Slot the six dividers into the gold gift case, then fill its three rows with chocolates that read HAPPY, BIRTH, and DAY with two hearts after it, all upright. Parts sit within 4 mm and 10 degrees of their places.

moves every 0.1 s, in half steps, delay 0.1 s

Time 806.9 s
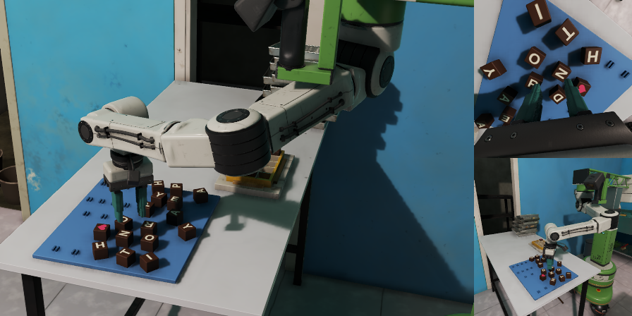C528 R445693541501600501410501457040e503618484

R439524427498518502500e496510506
R459518455498512502500
R479512478500506502500
R492506493
hold
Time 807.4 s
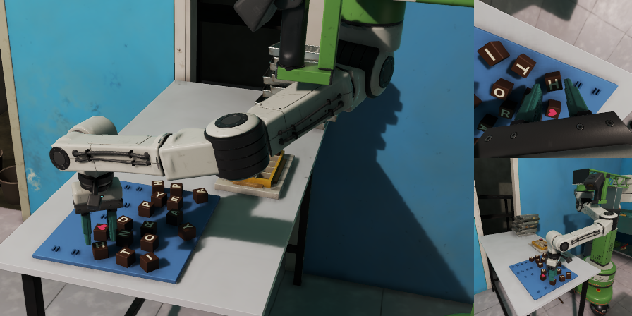C528 R434698527500600501405500467040e502620485

R500500500
hold
hold
R500510500
R500520500
R502522500
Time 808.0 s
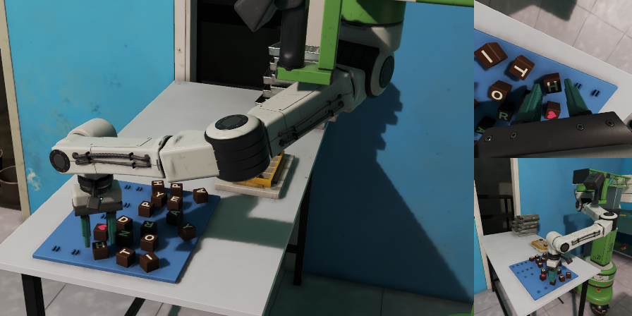C528 R433699527499600500406500467040e503621485

R502518502500502500500
hold
hold
hold
R500500500498500500487
hold
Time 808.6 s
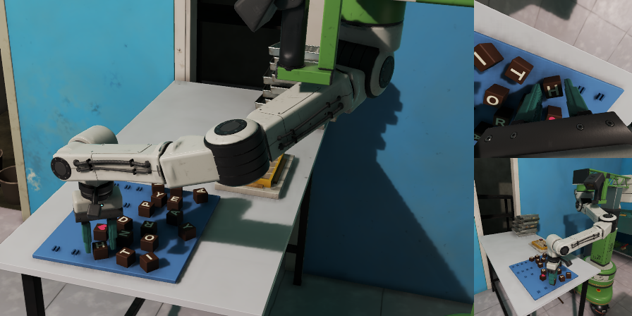C528 R434702527500600500405500468040e502623486

hold
hold
hold
hold
R500496500
R500484500
